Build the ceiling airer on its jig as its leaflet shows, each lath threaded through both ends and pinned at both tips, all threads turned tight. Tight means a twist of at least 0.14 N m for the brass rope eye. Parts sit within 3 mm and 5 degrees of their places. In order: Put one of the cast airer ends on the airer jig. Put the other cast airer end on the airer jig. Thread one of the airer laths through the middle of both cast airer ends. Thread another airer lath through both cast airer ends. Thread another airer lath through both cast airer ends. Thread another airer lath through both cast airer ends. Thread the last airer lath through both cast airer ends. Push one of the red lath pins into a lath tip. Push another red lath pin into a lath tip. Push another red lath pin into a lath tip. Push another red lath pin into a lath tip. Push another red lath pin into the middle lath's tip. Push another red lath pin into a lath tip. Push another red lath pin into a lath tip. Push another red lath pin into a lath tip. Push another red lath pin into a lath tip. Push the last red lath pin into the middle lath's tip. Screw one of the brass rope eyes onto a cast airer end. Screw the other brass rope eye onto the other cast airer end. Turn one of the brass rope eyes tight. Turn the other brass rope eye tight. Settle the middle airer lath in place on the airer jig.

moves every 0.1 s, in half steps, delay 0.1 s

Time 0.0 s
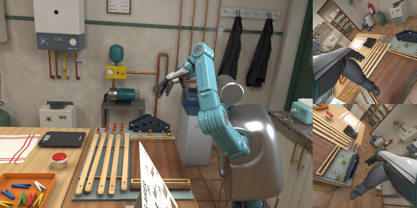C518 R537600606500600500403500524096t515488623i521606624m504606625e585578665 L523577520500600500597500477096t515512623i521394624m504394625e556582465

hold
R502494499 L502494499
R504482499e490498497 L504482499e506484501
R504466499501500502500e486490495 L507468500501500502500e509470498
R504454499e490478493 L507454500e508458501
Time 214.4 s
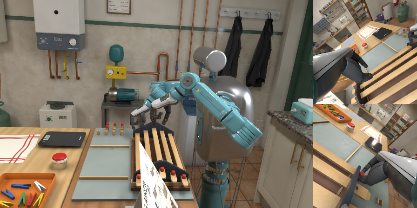C518 R483643576501598483400500492005t515532625i516559626m506544573e510605660 L509603507499599517600500508012t515473625i515434626m507456574e587594470

L487548595
L489544584
L491540564
L496534541
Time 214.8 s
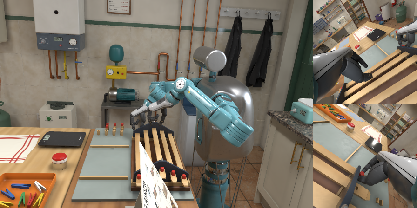C518 R483643576501598483400500492005t515532625i516559626m506544573e510605660 L506612526499599517600500508012t515472625i515434626m507456574e579593470

L499524518
L499514506
hold
L500502500
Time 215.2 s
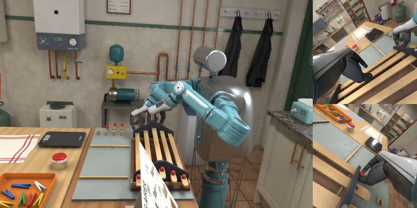C518 R483643576501598483400500492005t515532625i516559626m506544573e510605660 L506617530499599517600500508012t515472625i515434626m507456574e577593471

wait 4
Rt500501500i500500501
Rt500499500i500501500
Rt500498500i500502500
Rt500497500i500503499
Rt500496500i499504500
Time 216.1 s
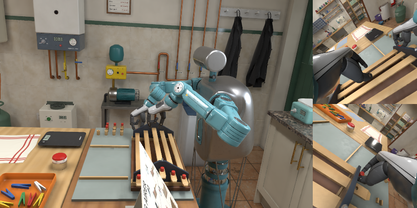C518 R483643576501598483400500492007t515531625i516560626m506544573e510605660 L506617530499598517600500507012t515472625i515434626m507456574e577593471

Ri499506500m500500501
Ri500504500
hold
hold
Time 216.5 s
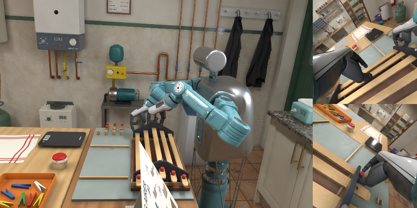C518 R483643576501598483400500492012t515527625i515566626m506544574e510605660 L506617530499598517600500507012t515472625i515434626m507456574e577593471

R500490500
R500472500
R492452503m500500501
R482438509
R461444522
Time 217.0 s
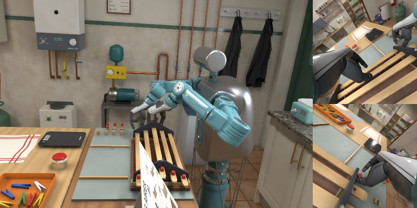C518 R482638577501598483400500492013t515527625i516566626m506544574e510603660 L506617530499598517600500507012t515472625i515434626m507456574e577593471

R438466534t500501500e498478527
R420492543e499490531
R412508549
R410514551
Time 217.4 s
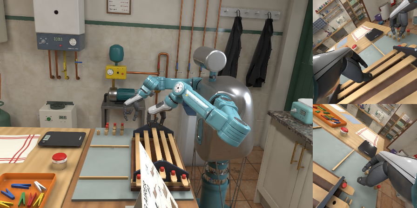C518 R470630583502598483400500492012t515528625i516566626m506544575e510598664 L506617530499598517600500507012t515472625i515434626m507456574e577593471

R409516552
R408516550
R409516549
R422518542
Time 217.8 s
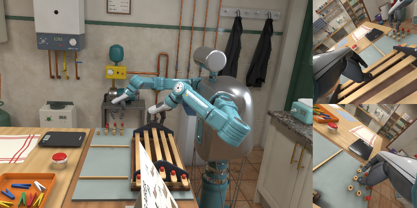C518 R451633594502598483400501492012t515528625i516566626m506544575e510600667 L506617530499598517600500507012t515472625i515434626m507456574e577593471

R438520534
R460520523
R480518510
R494512502
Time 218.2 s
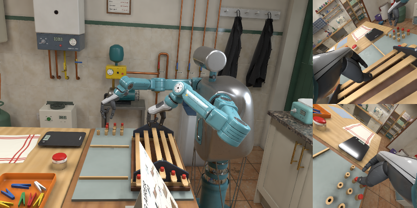C518 R438637601502598483400501492012t515528625i516566626m506544575e510601666 L505617530499598517600500507012t515472625i515434626m507456574e577593471

hold
hold
hold
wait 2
R502522499e500504503
